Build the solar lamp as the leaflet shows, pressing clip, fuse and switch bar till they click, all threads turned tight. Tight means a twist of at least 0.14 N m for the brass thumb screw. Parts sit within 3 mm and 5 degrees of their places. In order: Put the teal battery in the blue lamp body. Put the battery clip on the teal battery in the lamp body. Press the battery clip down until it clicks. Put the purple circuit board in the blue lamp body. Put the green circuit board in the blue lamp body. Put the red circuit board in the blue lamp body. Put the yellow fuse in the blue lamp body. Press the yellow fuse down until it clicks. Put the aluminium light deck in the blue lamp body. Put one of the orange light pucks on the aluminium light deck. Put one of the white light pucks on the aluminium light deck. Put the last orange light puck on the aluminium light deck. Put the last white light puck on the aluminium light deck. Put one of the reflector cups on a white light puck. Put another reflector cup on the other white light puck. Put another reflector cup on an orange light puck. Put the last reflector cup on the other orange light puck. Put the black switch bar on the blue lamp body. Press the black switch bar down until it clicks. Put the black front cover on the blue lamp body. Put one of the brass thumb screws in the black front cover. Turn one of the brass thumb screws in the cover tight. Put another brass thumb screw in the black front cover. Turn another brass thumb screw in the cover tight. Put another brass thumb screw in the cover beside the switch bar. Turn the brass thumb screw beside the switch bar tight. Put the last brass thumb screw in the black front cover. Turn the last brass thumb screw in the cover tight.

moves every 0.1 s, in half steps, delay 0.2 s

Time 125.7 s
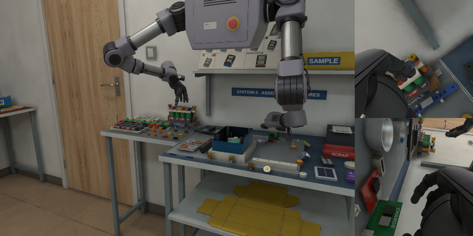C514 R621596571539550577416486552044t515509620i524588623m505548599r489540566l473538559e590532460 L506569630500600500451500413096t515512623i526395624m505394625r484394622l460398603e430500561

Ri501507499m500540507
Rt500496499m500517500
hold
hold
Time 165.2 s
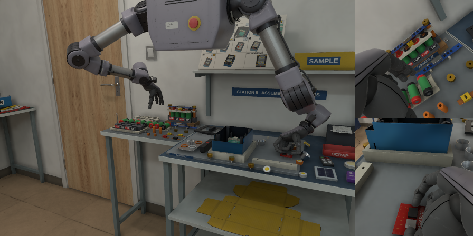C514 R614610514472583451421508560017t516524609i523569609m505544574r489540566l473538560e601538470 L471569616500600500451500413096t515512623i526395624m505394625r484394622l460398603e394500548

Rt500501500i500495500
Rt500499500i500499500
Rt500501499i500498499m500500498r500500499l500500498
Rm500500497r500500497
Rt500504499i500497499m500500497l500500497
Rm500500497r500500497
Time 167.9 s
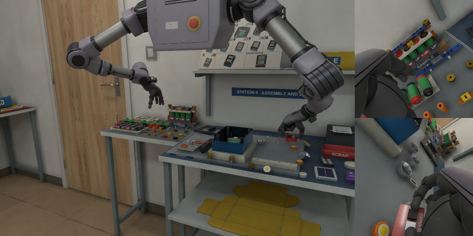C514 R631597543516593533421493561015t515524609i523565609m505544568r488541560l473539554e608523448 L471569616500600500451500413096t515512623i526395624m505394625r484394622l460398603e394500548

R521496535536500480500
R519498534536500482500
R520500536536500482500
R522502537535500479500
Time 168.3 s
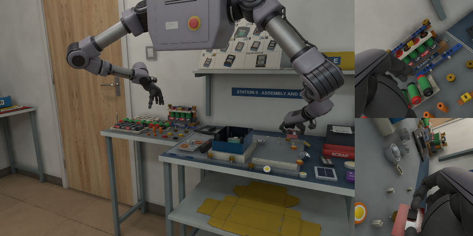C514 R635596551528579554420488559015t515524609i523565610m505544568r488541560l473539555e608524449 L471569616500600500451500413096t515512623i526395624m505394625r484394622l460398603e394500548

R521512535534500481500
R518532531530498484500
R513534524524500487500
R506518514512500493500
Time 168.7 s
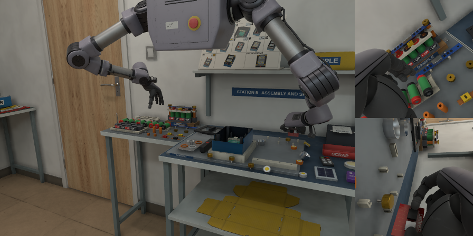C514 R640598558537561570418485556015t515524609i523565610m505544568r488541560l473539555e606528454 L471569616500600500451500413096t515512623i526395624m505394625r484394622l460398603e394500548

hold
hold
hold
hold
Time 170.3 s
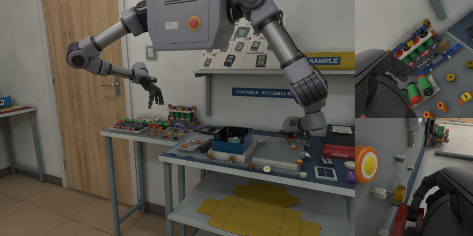C514 R640601561546553572418495557015t515524609i523565610m505544568r488541560l473539555e602531456 L471569616500600500451500413096t515512623i526395624m505394625r484394622l460398603e394500548

R498504499
R500506500
R500504500
R497504501
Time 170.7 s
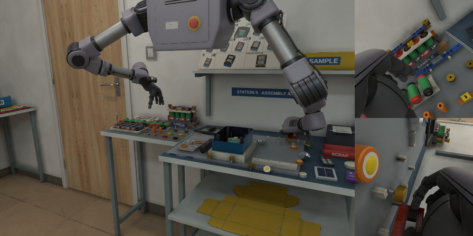C514 R640601561546553571418495557015t515524609i523565610m505544568r488541560l473539555e602531456 L471569616500600500451500413096t515512623i526395624m505394625r484394622l460398603e394500548

R497506501501500503500
R500506500503500504500
hold
hold
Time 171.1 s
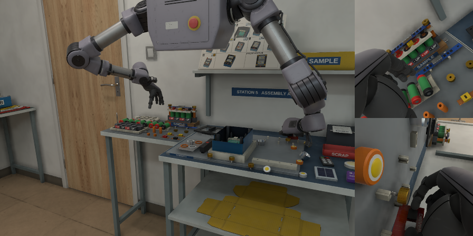C514 R640602561545553572418494557015t515524609i523565610m505544568r488541560l473539555e602532457 L471569616500600500451500413096t515512623i526395624m505394625r484394622l460398603e394500548

hold
hold
R500504500501500503500
R501508498502500505500
R501510498502500505500
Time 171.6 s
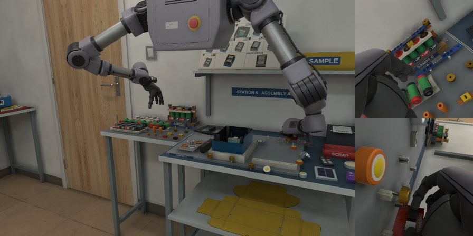C514 R640602561545552572418493557015t515524609i523565610m505544568r488541560l473539555e602532457 L471569616500600500451500413096t515512623i526395624m505394625r484394622l460398603e394500548

R501508498502500505500
R501508498502500505500
R501508498502500505500t502503498i500498499r500500501
hold
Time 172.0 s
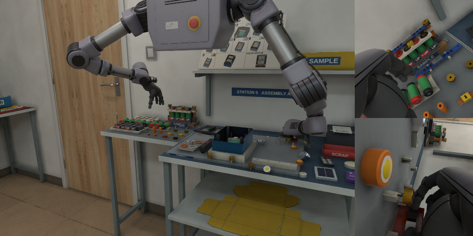C514 R640604560543553573418489557015t515524609i523565610m505544568r488541560l473539555e603532459 L471569616500600500451500413096t515512623i526395624m505394625r484394622l460398603e394500548

hold
hold
Rt500501500i500498500
Rt499500500i500499500
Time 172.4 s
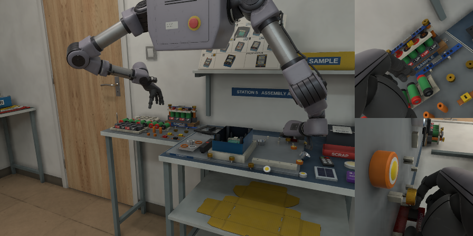C514 R640605560542553573418487557015t516525608i523566610m505544568r489541561l473539555e603532459 L471569616500600500451500413096t515512623i526395624m505394625r484394622l460398603e394500548

Rt500499500i500501500
Rt500499500
Rt500498500i500502500
Rt500496500i500505500m500500502r500500502l500499502
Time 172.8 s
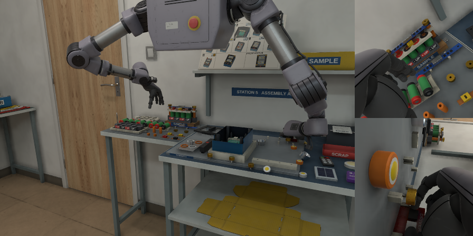C514 R640605560542554573418487556015t515524609i523566610m505544568r489541561l473539555e603532459 L471569616500600500451500413096t515512623i526395624m505394625r484394622l460398603e394500548

Rt500495500i501507500m500500504r500499503l500499503
Rt500497500m500500505r500499504l500499503
Rm500500504l500500503
R500498500m500500503r500500502l500500502
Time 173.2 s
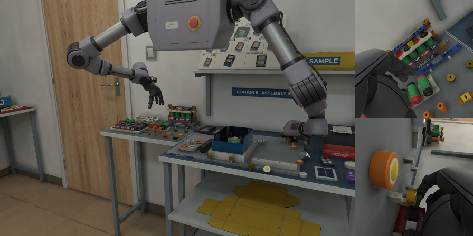C514 R640605560542553573418487557023t515520609i523572610m505543570r489540563l473538557e603532459 L471569616500600500451500413096t515512623i526395624m505394625r484394622l460398603e394500548

R500484500
R500468500r500500501
R501458498
R500458500
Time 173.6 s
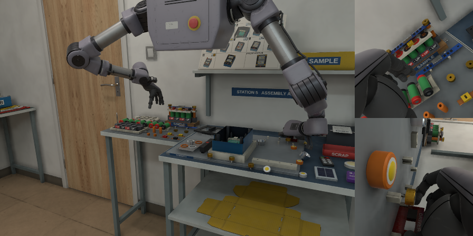C514 R640603560542553573419487557024t515519609i523574610m505543574r489540565l473538559e604531457 L471569616500600500451500413096t515512623i526395624m505394625r484394622l460398603e394500548

R500472500
hold
hold
hold
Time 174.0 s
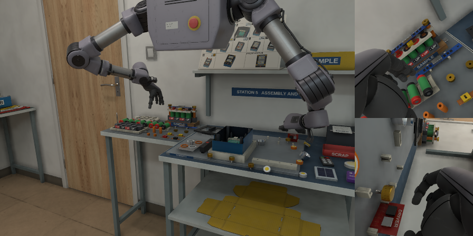C514 R640596560542554573419487557024t515519609i523574610m505543574r489540566l473538559e606528454 L471569616500600500451500413096t515512623i526395624m505394625r484394622l460398603e394500548

hold
hold
R502500501
hold
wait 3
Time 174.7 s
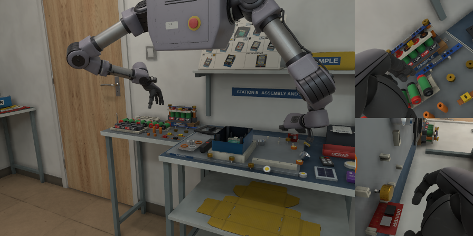C514 R641596560542553573418487557024t515519609i523574610m505543574r489540566l473538559e606528454 L471569616500600500451500413096t515512623i526395624m505394625r484394622l460398603e394500548

Rt500498503i500503505m500500504
Rt500491511i501513513m500505522
Rt500478515i502525515m500523542
Rt500474511i502524509m500555545
Rt500478504i502518501m500556529
Rm500539509
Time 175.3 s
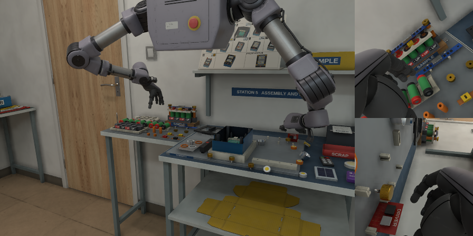C514 R641596560542553573418487557053t515505622i525593625m505554606r489540566l473538559e606528454 L471569616500600500451500413096t515512623i526395624m505394625r484394622l460398603e394500548

Rt500494499m500518500
hold
Rt500499500
hold
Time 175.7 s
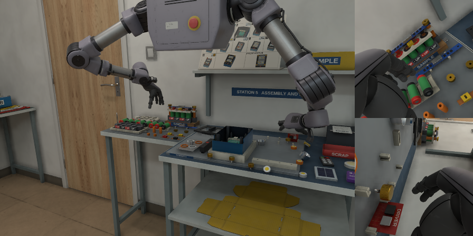C514 R641596560542553573418487557096t515488623i526605624m505604625r489540566l473538559e606528454 L471569616500600500451500413096t515512623i526395624m505394625r484394622l460398603e394500548

hold
R500490500495508506500t500502500i499494501m500498500
R497482501489520513500t500505501i499490501m500494500
R496484503486528515500t500508501i499488501m500491500
R496490505485530517500t500511501i499489500m500489500
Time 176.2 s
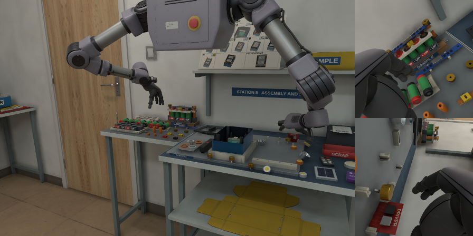C514 R641595560543556570421486560096t515488623i526602625m505605625r489540566l473538559e604528452 L471569616500600500451500413096t515512623i526395624m505394625r484394622l460398603e394500548

R495494506485532517500t500512501i499490500m500489500
R497494505485534517500i499489500m500489500
R498494504487534518500i499489500m500489500
R498496504487534518500t500501498i499489500m500489500
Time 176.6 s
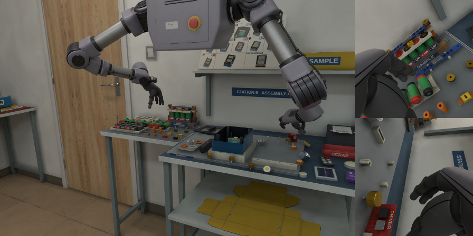C514 R640594561549569553437485577074t515501627i524588625m505592625r489540566l473538559e593533453 L471569616500600500451500413096t515512623i526395624m505394625r484394622l460398603e395500548

R500496504488534521500t500504499i499489500m500488500
R498496504489532522500t500508499i499489500m500488500
R501496503489532522500t500510500i499489500m500488500
R501496503491532522500t500511500i500495500m500489500
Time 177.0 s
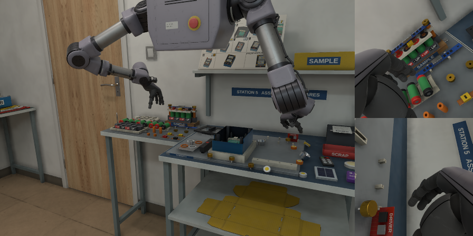C514 R640593561549580535459485590055t515506624i523574625m505578625r489540566l473538559e585538457 L470569616500600500451500413096t515512623i526395624m505394625r484394622l460398603e394500548

R500496504494532522500t500512500i500495500m500493500
R500496504494532522500t500511500i500497500m500495500
R501496503496534522500t500511500m500497500
R501496503498532523500t500501500i500499500m500499500
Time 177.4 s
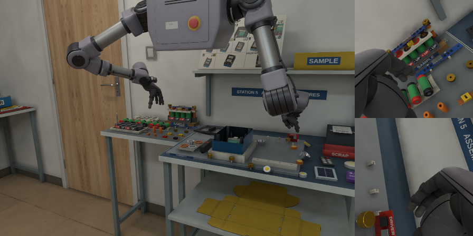C514 R640592561542589520482486597032t515519624i522566625m505566625r489540566l473538559e581541463 L471569616500600500451500413096t515512623i526395624m505394625r484394622l460398603e394500548

R502498501499532524500t500504499i500496499m500496499r500500499l500500499
R502498501499532524500t500501500i500499500m500499500r500500501l500499500
R502498501502532523500t500504500r500500501
R502496501505532522500t500504501r500500501l500500501
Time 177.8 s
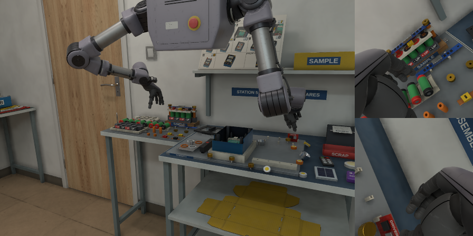C514 R640592561529595510508487599022t515525624i522562625m505563625r489540566l473538559e579542466 L471569616500600500451500413096t515512623i526395624m505394625r484394622l460398603e395500548

R502498501505530522500t500501500m500499500
R502498501504532524500t500505498i500498499m500497499r500500498l500501499
R502498501504532524500t500502500i500501500m500501500r500500499l500500499
R500498500503530521500m500501500l500499500
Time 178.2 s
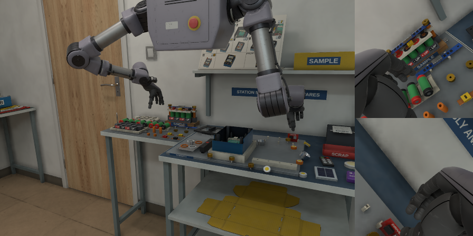C514 R639592561515599508531488594019t515529624i522563625m505563625r489540567l473538560e580543468 L471569616500600500451500413096t515512623i526395624m505394625r484394622l460398603e394500548

R500498500503518512500m500502501r500500501l500500501
hold
hold
hold
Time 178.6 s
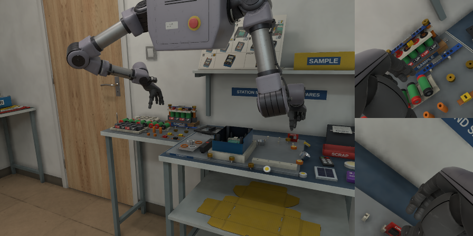C514 R639591561504600508548491587018t515531624i522563625m505563625r489540566l473537560e580543469 L471569616500600500451500413096t515512623i526395624m505394625r484394622l460398603e394500548

R500522500
R500540500498500499500
R498544499
R500532500
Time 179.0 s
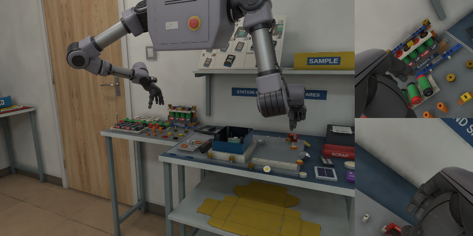C514 R639594561504600508548491587018t515531625i522563625m505563625r489540566l473538560e579543470 L471569616500600500451500413096t515512623i526395624m505394625r484394622l460398603e394500548

R501520498
hold
hold
hold
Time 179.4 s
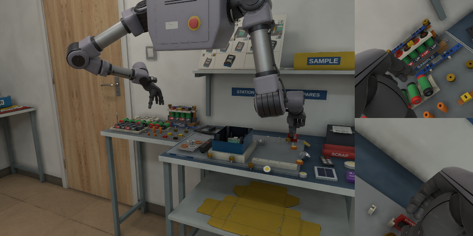C514 R639600561504600508548491587018t515531625i522563625m505563625r489540566l473538560e578544471 L471569616500600500451500413096t515512623i526395624m505394625r484394622l460398603e394500548

Rt500504500i500497500m500496500
Rt500506500i500496500m500495500
Ri500495500m500495500
Rt500505500i500495500m500494500
Rt500505500i500495500m500495500
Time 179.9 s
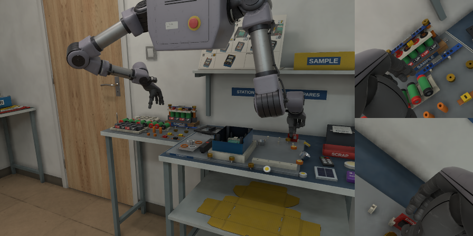C514 R639600561505600508548491587010t515535625i522561625m505560626r489540566l473538560e578544471 L471569616500600500451500413096t515512623i526395624m505394625r484394622l460398603e394500548

Rt500505500i500495500m500494500
Rt500505500i500495500m500495500
Rt500501500i500495500m500499500
Rt501510496i500496498m500495497r500500499l500500499
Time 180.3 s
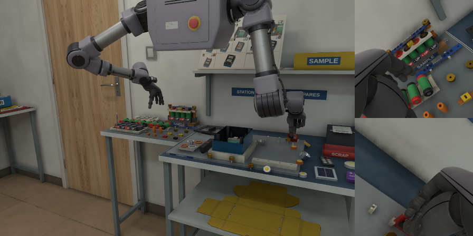C514 R639600561505600508548491587000t515539625i521555625m505554626r489540566l473538560e578544471 L471569616500600500451500413096t515512623i526395624m505394625r484394622l460398603e394500548

Rt502520491i499493496m500491494r500500497l500500497
Rt503527487i499490494m500487492
Rt503525489m500486492r500500497
Rt503523490i499488495m500485492r500500497l500500498
